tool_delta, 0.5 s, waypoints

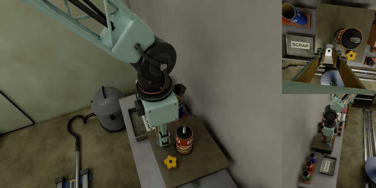R -13 525 299, 0 100 0, 24 0 -97, 25. Base. Camera 659, -12 70 70, 99 17 0

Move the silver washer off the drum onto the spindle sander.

R500500500500500500513 B500499500
